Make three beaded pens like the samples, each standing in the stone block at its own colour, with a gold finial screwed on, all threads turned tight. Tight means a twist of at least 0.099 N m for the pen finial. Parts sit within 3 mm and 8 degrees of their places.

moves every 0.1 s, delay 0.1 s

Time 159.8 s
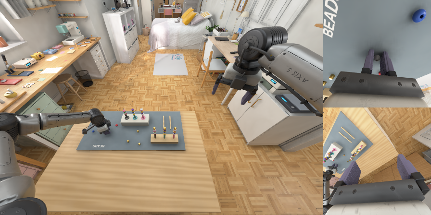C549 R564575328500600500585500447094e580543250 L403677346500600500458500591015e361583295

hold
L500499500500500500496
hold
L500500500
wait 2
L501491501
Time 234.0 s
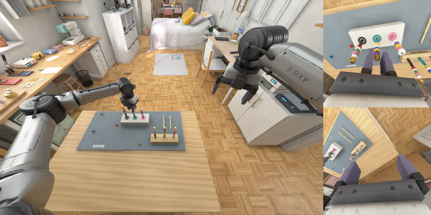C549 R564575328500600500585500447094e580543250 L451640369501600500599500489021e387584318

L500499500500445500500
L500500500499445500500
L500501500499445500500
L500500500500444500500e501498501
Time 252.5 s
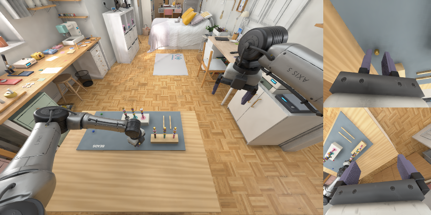C549 R564575328500600500585500447094e580543250 L463673323500600500551500586028e387598315

L501512500
L500508500
hold
hold
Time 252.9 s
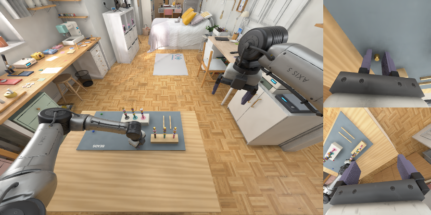C549 R564575328500600500585500447094e580543250 L463677323500600500551500586028e388600315

L500499500500500500472
hold
hold
hold
hold
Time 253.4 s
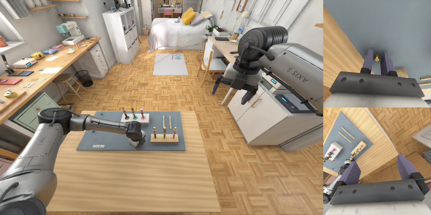C549 R564575328500600500585500447094e580543250 L463677323500600500551500586014e388600315

hold
hold
hold
L500491503500496500500
L500481507500492500500
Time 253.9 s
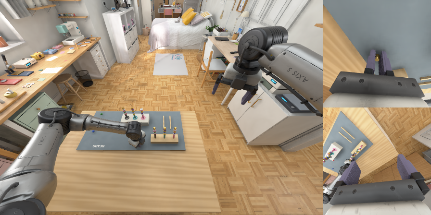C549 R564575328500600500585500447094e580543250 L463675324500600500549500587013e388599315

L501472515500488500500
L501468521500485500500
L502466526500483500500
L502468529500483500500
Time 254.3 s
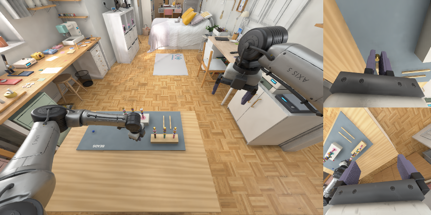C549 R564575328500600500585500447094e580543250 L464662332500600500530500596013e386594316

L501469530500483500500e504486505
L501471531500483500500
L502471532500483500500
L502473532500483500500
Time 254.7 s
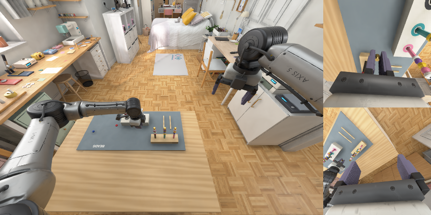C549 R564575328500600500585500447094e581543250 L464649346500600500504500600013e388590318

L502473533500483500500
L502475535500483500500
L502477535500483500500
L502480533501484500500
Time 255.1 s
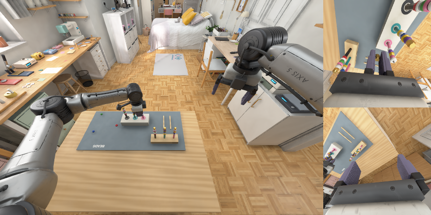C549 R564575328500600500585500447094e581543250 L465638361500600499478501598013e394587321

L501489526501488500500
L501498518500488500500
L501501509500474500500
L500501503500459501500e502498501
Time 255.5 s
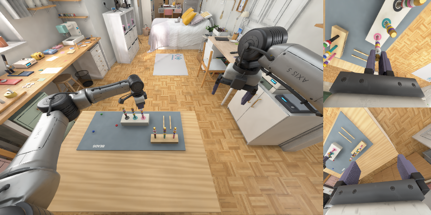C549 R564575328500600500585500447094e580543250 L466635369500600500452500588013e398587323

L500500500500451501500
L500500500500450500500
L500500499500450500500
L499500499500449500500
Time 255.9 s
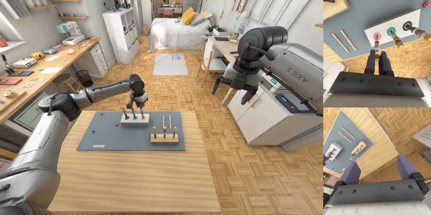C549 R564575328500600500585500447094e580543250 L466635369500600500405500533013e398587323

L500500500500449500500
L500500500500450500500e500499500
L500500500500449500500
L500500500500449500500
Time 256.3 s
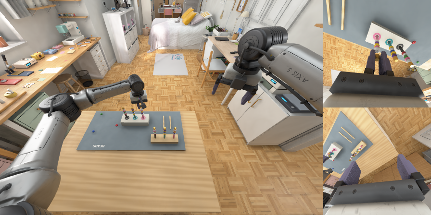C549 R564575328500600500585500447094e581543250 L465635369500600500409500458013e398587323

L500501500500449500500
L500500500500449500500e500501500
L500500500500449500500
L500499500500449500500
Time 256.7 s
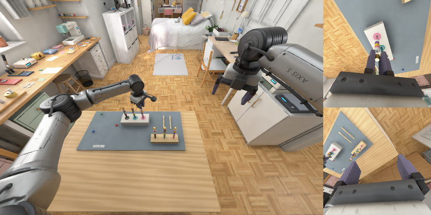C549 R564575328500600500585500447094e581543250 L465635369500600500464500407013e398588323

L500500500500450500500e500500500
L500500500500453500500
L500500500500470500500
L500500500
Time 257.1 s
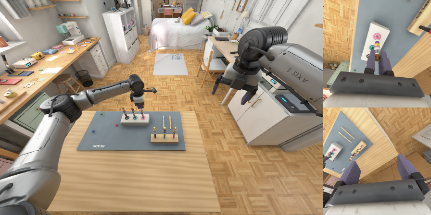C549 R564575328500600500585500447094e581543250 L465635369500600500526500404013e398589323

hold
L500500500500500500500
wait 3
L501502500
L501505500
L501507500
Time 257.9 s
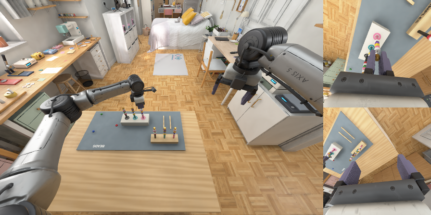C549 R564575328500600500585500447094e581543250 L466636369500600500528500404013e398589323

L500507500
L500507500
L500507500
hold
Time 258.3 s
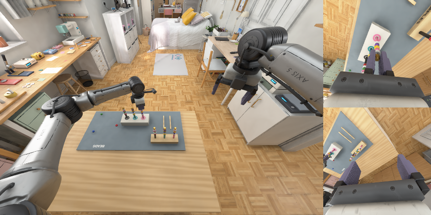C549 R564575328500600500585500447094e581543250 L466639369500600500528500404013e398590323

L500501500
hold
hold
L500501500
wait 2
L500501500500523500500
L500501500500546500500
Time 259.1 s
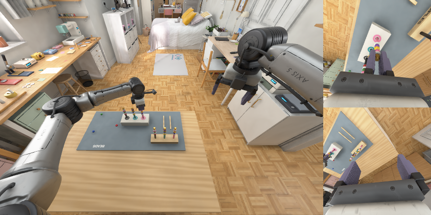C549 R564575328500600500585500447094e581543250 L466640369500600500514500401013e398591323

L500501499500554500500e500495501
L500501499500555500500
L500501500500556500500
L500501500500556500500
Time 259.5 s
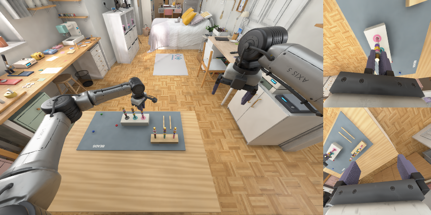C549 R564575328500600500585500447094e580543250 L466640369500600500437500422013e398589323

L500501500500555500500
L500501500500555500500e498497499
L500501500500556500500
L500501500500556500500
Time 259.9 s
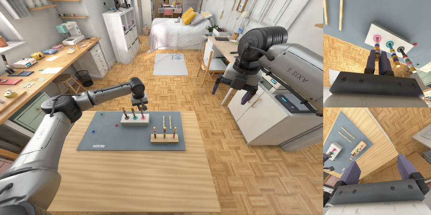C549 R564575328500600500585500447094e580543250 L466640369500600500400500495013e399588323

L500501500500555500500
L500501500501555500500e499498500
L500501500501555499500
L499501500500556500500
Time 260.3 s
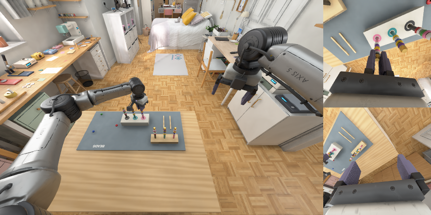C549 R564575328500600500585500447094e581543250 L466640369500600500429500570013e398588323

L500501500500556500500e501497501
L500501500500555500500
L500501500500555500500
L500501500500556500500
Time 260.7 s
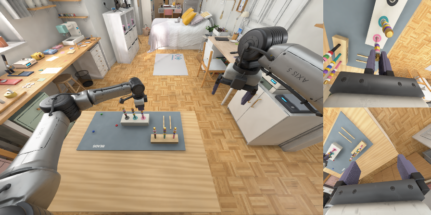C549 R564575328500600500585500447094e580543250 L466640369500600500504500600013e398587323

L500501500501555500500e499496500
L500501500501555500500
L500501500500555500500
L500501500500556500500
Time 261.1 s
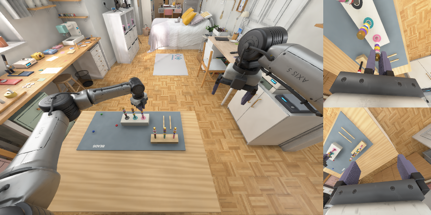C549 R564575328500600500585500447094e581543250 L466640369500600500577500564013e398586323

L500501500500556500500
L500501500500555500500e500498500
L500501500500555500500
L500501500501555499500
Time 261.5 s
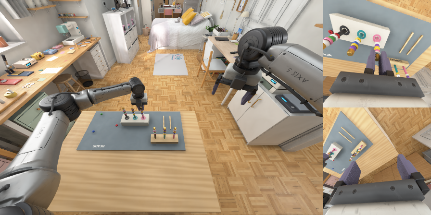C549 R564575328500600500585500447094e581543250 L466640369500600500599500486013e399586323

L500501500501555499500
L500501500500552500510e501497501
L500501500500533500508
hold
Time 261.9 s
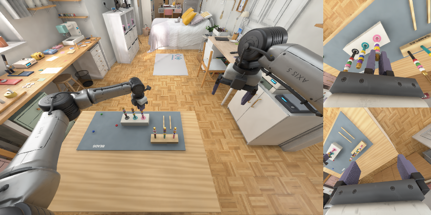C549 R564575328500600500585500447094e580543250 L466640369500600500567500426013e398585323

hold
L500500500
L500499500500500500500
L500499500500496500500
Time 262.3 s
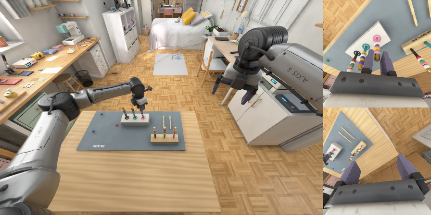C549 R564575328500600500585500447094e580543250 L466640369500600500566500425021e398585323

L500500500500477500500
L500500500500456500500
L500500500500447500500
L500500500500445500500e500500500
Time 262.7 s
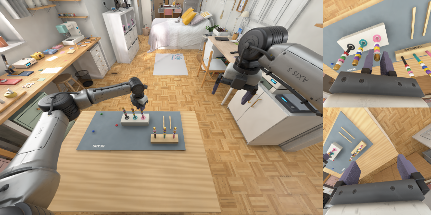C549 R564575328500600500585500447094e580543250 L466640369501600500596499470021e398586323

L500500500500445500500
L500500500500444500500
L500500500499444500500
L500500500499445500500e500499500
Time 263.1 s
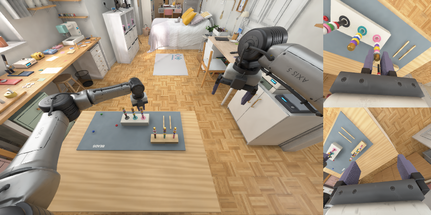C549 R564575328500600500585500447094e580543250 L466640369501600500586499551021e398587323

L500500500500445501500
L500500500500444501500
L501500500500445500500
L500500500500445500500e500500500
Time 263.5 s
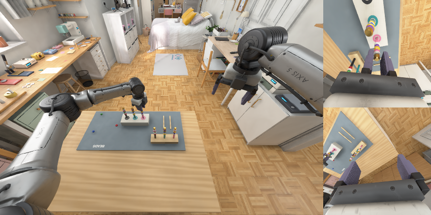C549 R564575328500600500585500447094e580543250 L466640369500600500520500598021e398587323

L500500500500444500500
L500500500500444500500
L500501500500445500500
L500500500500445500500e500500500
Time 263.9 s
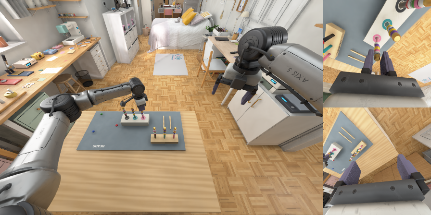C549 R564575328500600500585500447094e581543250 L466640369500600500441499581021e398588323

L500500500500445500500
L500500500500445500500
L500500500500444500500
L500500500500445500500e500500500
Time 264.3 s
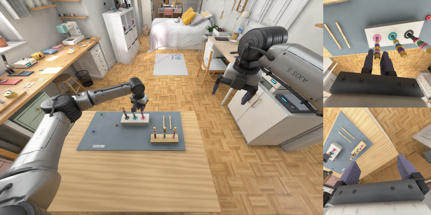C549 R564575328500600500585500447094e580543250 L466640369499600500401499510021e398589323

L500500500500445500500
L500500500500445500500
L500500500500444500500
L500500500500444500500e500500500
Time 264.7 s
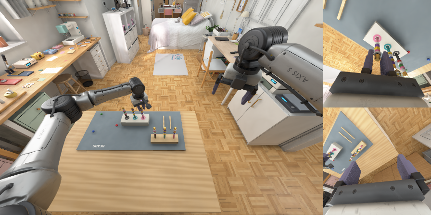C549 R564575328500600500585500447094e580543250 L466640369499600500425499433021e399590323

L500500500500445500500
L500500500500444500500
L500500500500444500500
L500500500500449500500e498499499
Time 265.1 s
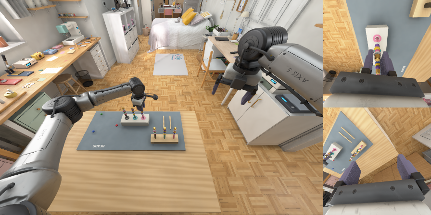C549 R564575328500600500585500447094e580543250 L466640369500600500500500400021e399591323

L500500500500468500500
hold
hold
L500500500500500500479
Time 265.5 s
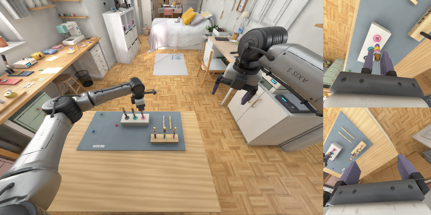C549 R564575328500600500585500447094e581543250 L466640369500600500528500404021e398590323

hold
hold
hold
hold
hold
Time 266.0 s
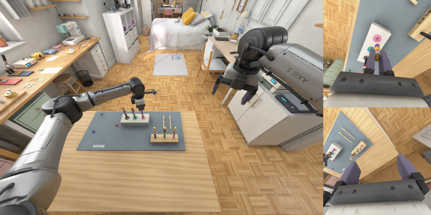C549 R564575328500600500585500447094e580543250 L466640369500600500528500404013e399590323

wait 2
L500500500500523500500
L500500500500547500500
L500500500500555500500
L500500500500555500500
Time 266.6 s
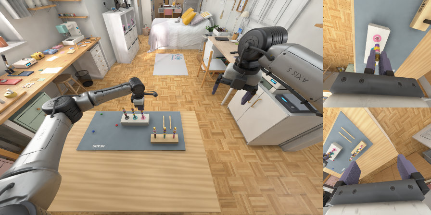C549 R564575328500600500585500447094e580543250 L466640369500600500484500401013e399590323

L500500500500555500500e499496500
L500500500500556500500
L500500500500555500500
L500500500500555500500
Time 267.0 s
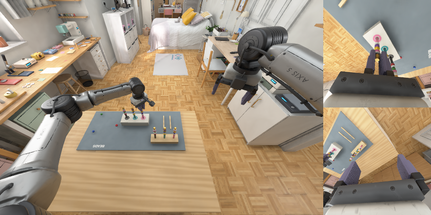C549 R564575328500600500585500447094e580543250 L466640369500600500416500446013e398589323

L500500500500555500500e499496500
L500500500500556500500
L500500500500556500500
L500500500500555500500
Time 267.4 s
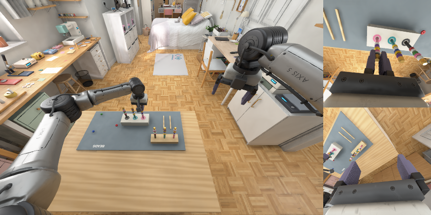C549 R564575328500600500585500447094e580543250 L466640369500600500403500525013e398588323

L500500500500556500500
L500500500500556500500e499496500
L500500500500555500500
L500500501500555500500
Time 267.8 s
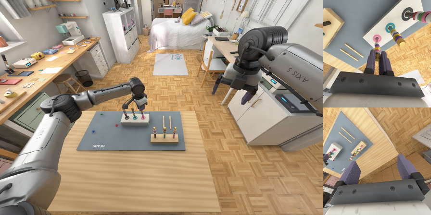C549 R564575328500600500585500447094e580543250 L466640369500600500454500589013e398587323

L500500500500555500500
L500500500500556499500e499497500
L500500500500556499500
L500500500500555500500
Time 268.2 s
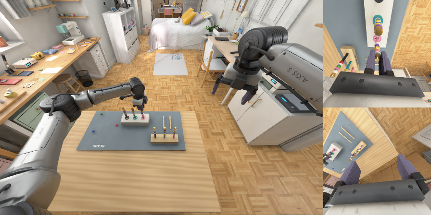C549 R564575328500600500585500447094e580543250 L466640369500600500535500594013e398587323

L501500500501555500500
L501500500500556500500e500497500
L500500500500556500500
L500500500500555499500
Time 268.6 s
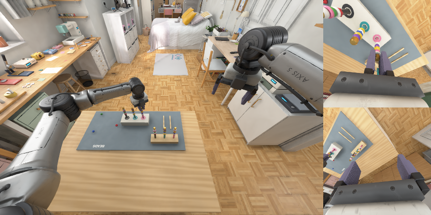C549 R564575328500600500585500447094e581543250 L466640369500600500593500537013e398586323

L500500500500555499500
L500500500500556500500e501497501
L500500500500555500500
L500500500500552499510
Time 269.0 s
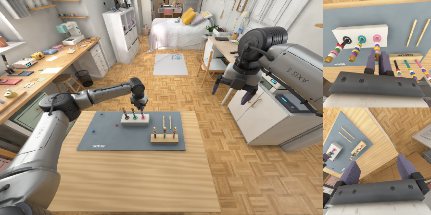C549 R564575328500600500585500447094e580543250 L466640369500600500590500456013e398586323

L500500500500532499508
L500500500500511500500
L501500500500502500500
hold
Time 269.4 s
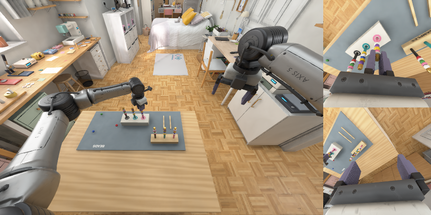C549 R564575328500600500585500447094e580543250 L466640369500600500566500425019e398586323

hold
L499500500500496500500
L499500500500476500500
L500500500500456500500e500500500
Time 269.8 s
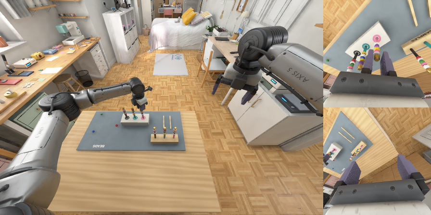C549 R564575328500600500585500447094e580543250 L466640369500600500571500429021e398586323

L500500500500446500500
L500499500500445500500
L500500500500445500500e500500500
L500500500500444500500
